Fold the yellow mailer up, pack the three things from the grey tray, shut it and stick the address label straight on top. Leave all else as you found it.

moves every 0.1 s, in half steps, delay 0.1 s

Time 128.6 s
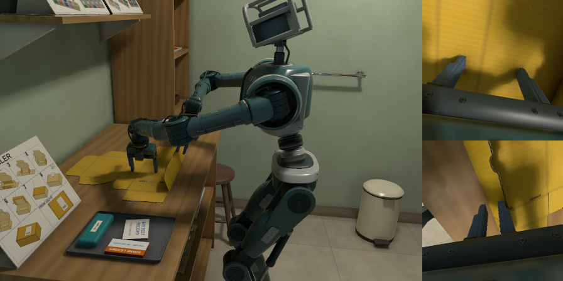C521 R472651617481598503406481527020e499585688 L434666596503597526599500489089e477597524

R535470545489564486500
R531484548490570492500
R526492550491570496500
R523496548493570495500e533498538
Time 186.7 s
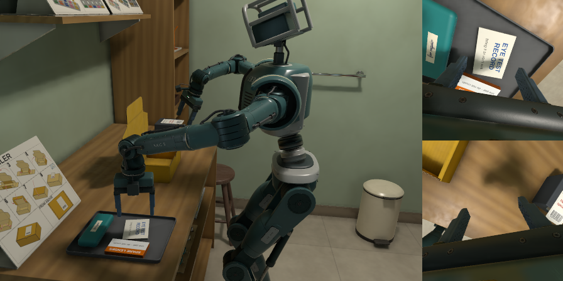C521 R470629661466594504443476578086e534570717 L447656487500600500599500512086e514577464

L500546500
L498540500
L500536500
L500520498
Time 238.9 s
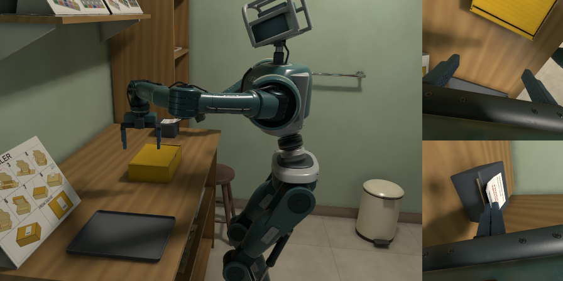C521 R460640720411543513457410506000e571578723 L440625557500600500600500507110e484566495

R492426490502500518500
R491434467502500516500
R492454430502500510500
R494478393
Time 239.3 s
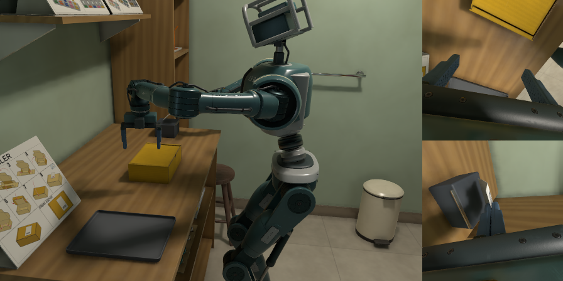C521 R458628710407534513466406505000e574578723 L440625557500600500600500507110e484566495

R493496368500498502500
R493500360
R495500358
R494500356
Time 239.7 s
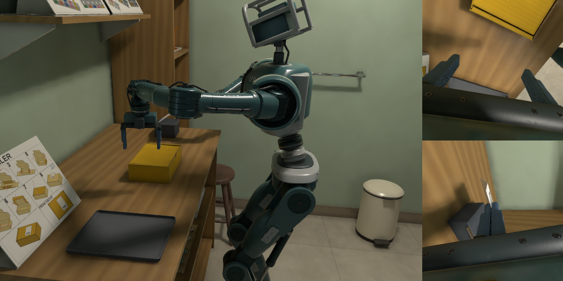C521 R457628684407534513466406504000e558578723 L440625557500600500600500507110e484566495

R494502356498502500500e352512470
R495502358e343516451
R495500358e345526430
R496502355e353536412
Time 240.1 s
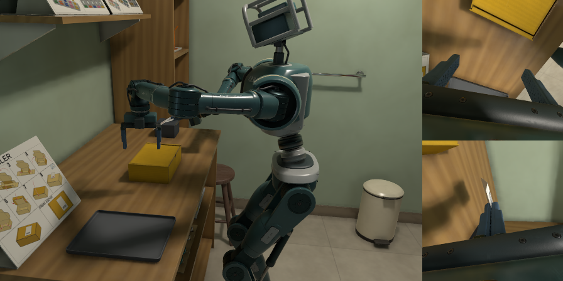C521 R455629654407534513466406505000e526582713 L440625557500600500600500507110e484566495

R496502357e365538393
R496502357500500502500e380538379
R496502357e399540369
R496502355e418538363
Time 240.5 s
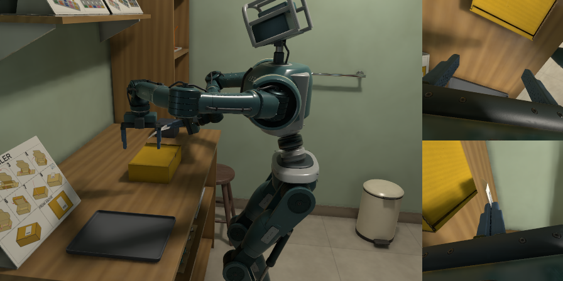C521 R454630620407534513466406504000e501590688 L440626557500600500600500507110e484566495

R498500371e441530376
R499500398e463522402
R500500436498498500500
R500500471
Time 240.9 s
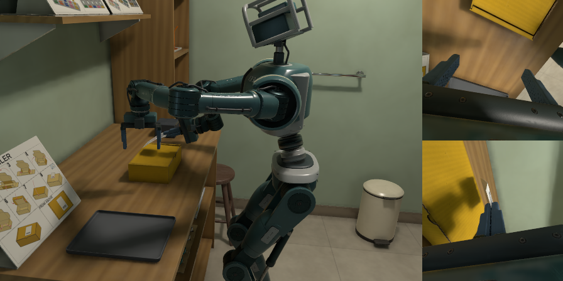C521 R454630602407534513466406505000e492596667 L440625556500600500600500507110e484566495

hold
L500500500
hold
R498510502 L497502513500502500460
R497528503 L494506538500506500460
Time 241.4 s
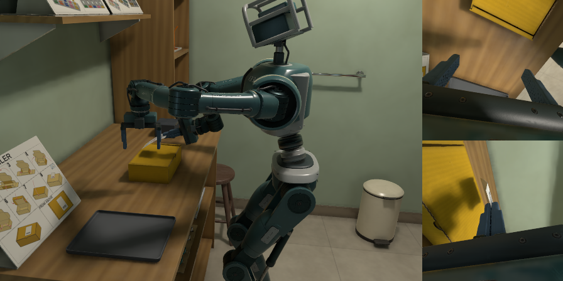C521 R454630602407534513466406505000e492596667 L440625557500600500600500507110e483566496

R497540505 L492510563500512500460
R499540504 L489514576500514500460e472502566
R502536502 L488516583500514500460e474500574
R504530499 L490514584500514500460
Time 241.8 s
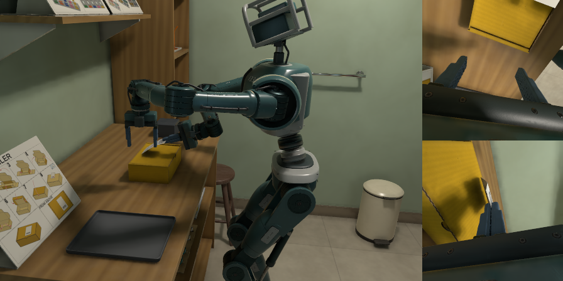C521 R454638602407534513466406505000e493600667 L437628572500600500600500497072e478567508

R506530499 L492516584500512502460
R508528498 L494518581500510502460
R508528498 L499524578500506502464
R508528498e503510493 L503528575500504502500
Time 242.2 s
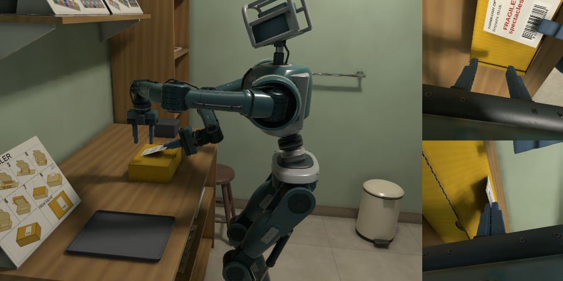C521 R455644602407534513466406505000e494604666 L436631587500600500600500490041e474570524

R504520499 L506530570
R502510500 L508534562
L506538546500500502500
L504546526e501518524
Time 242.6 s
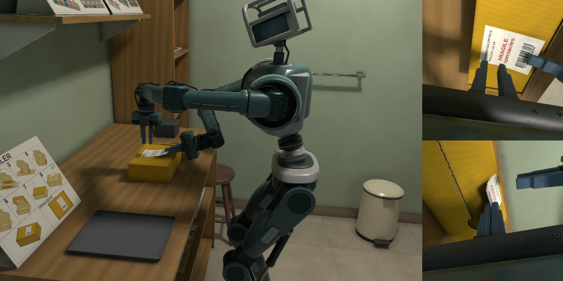C521 R456647602407534513466406505000e495605665 L438639602499600500599501489018e474575536

L500548510
L500542502
L500536500
L500530500
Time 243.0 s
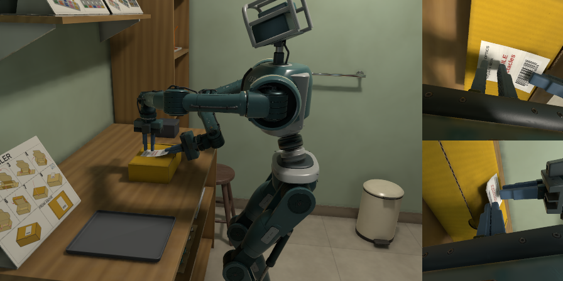C521 R456647602407534513466406505000e495605665 L438647603499600500599501489018e474579538

L500522500
hold
hold
R500498500500500500516
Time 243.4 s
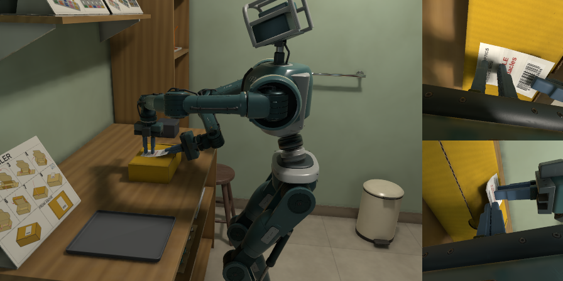C521 R456647602407534513466406504000e495605665 L438649603499600500599501489019e474579538

hold
hold
hold
R502500500
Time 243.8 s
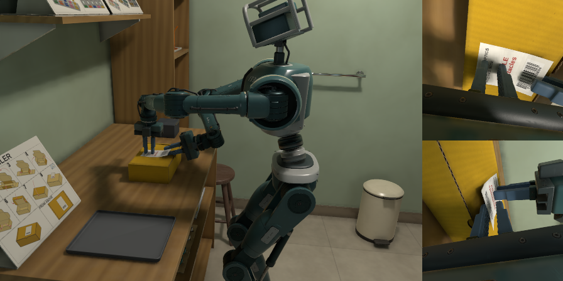C521 R456647602407534513466406504016e495605665 L438649603498600500599502489018e474579538

R504496499
R510490500
R524490499
R536490496
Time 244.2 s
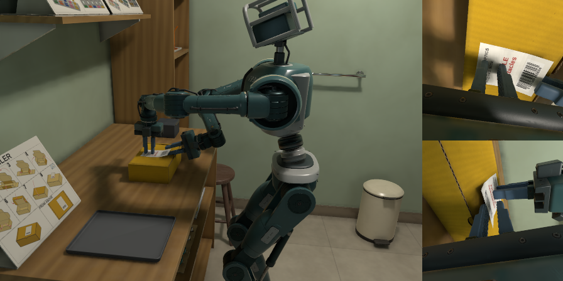C521 R459645602407534513466406504016e495605665 L438649603498600500599502489018e474579538

R546486494499500496500
R548478493498500490500e498500490 L500514500
R546472494497500486500e501504494 L500500500
R538468494497502486500e532558507 L502486500
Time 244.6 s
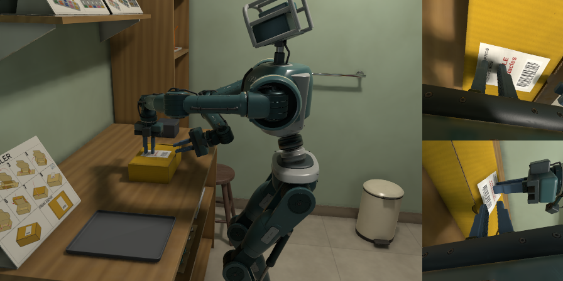C521 R469641600409539512461408505016e495606663 L438649603498600500599502489019e474579538

R524478499500502490500e544576513 L516478498
Re528544508 L534480496
L550492493
L557498491
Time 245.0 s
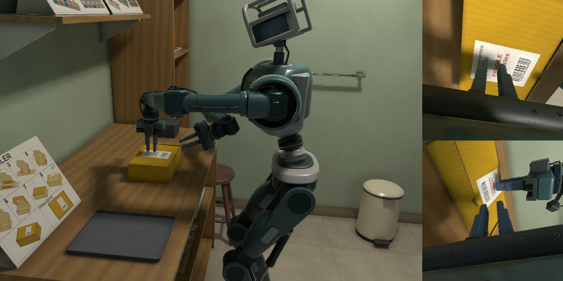C521 R472638600411544512457410506016e500615665 L443646603498600500599502489018e474576534

L552506494
L536514496
L518524498
L506530499e500506502
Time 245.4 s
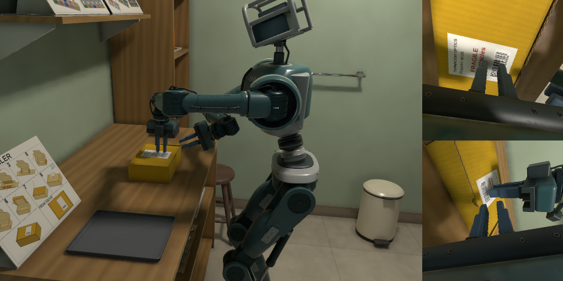C521 R472638600411544512457410506016e500615665 L452648602498600500599502489018e474577531

L502522500e500504502
L500514500
L500514500
hold
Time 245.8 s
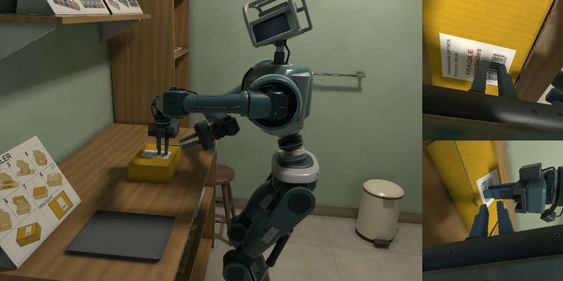C521 R472638600411543512457410506016e500615665 L452649602498600500599502489018e474577531

R498500502500500498540 L500512500500500498540
R500492518498500492540 L500494500500500498540
R501484539497500486540 L500468498500500500540
R501476557498500480540 L499444486500498502540
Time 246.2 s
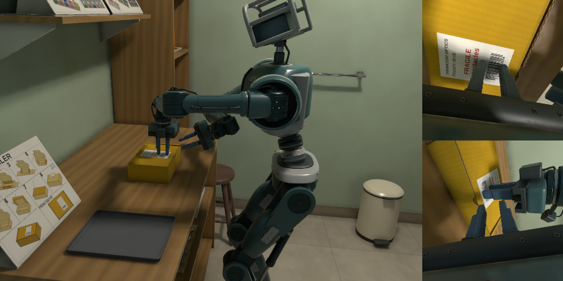C521 R472636604413548512452412507037e501614669 L452647602498600500599502489039e474576531

R504470565499500476540 L501436469500496502540
R505470567499500476534 L501444440501494504532
R503470567497500476500 L501454416502490508500e515464411
R503470569497502476500 L502460401502488510500e524466396
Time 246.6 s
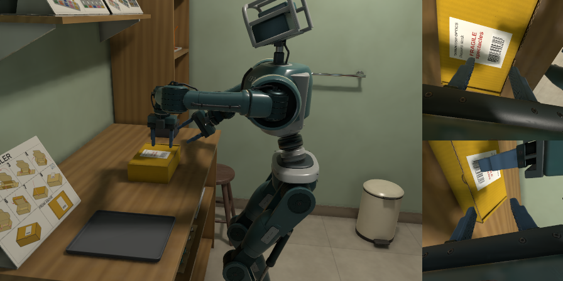C521 R473630617423563510438422508073e506609684 L452635590494600501600506494075e475569518

R503470567499502476500 L502462399502488510500e532472396
R502474563499500476500 L501462397502488510500e540478397
R503476557497500478500 L501462397502488510500e546482404
R504482536499500486500 L503466411502490508500
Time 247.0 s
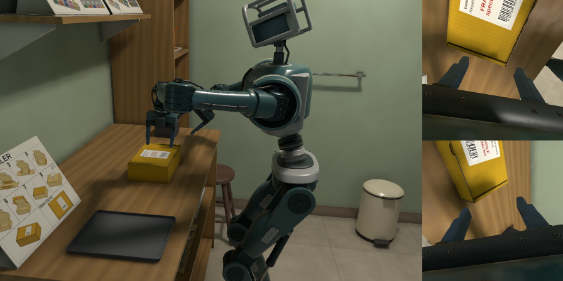C521 R473625629433574509427433510080e513602697 L452628572487599502599513502080e483564496

R502492516 L501472430501492506500
L501484457499496504500
R498502500
hold
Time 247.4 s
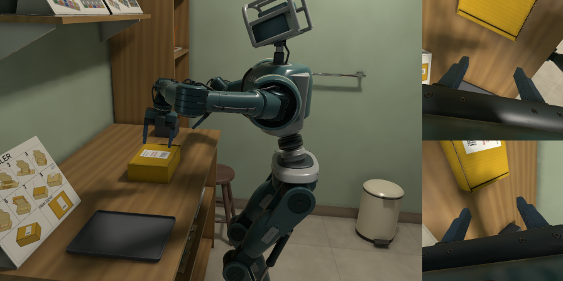C521 R474623632436577509424436510080e514601699 L453623559482598502598518506080e489563487

hold
hold
hold
hold
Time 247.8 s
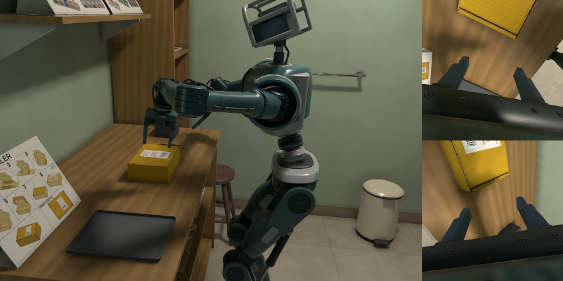C521 R474623632436577509424436510080e514601699 L453623559482598502598517506080e489563487

hold
hold
hold
hold
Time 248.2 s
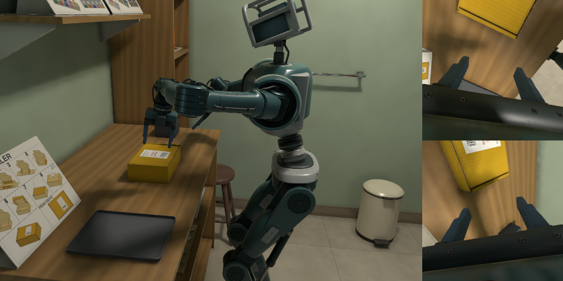C521 R474623632436577509424436510080e514601699 L453623559483598502598517506080e489563487

hold
hold
hold
hold
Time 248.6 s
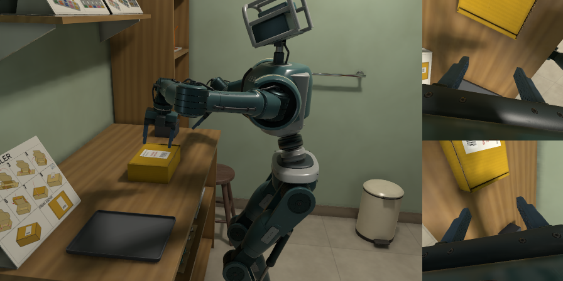C521 R474623632436577509424436510080e514601699 L453623559483598502598517506080e489563487

done
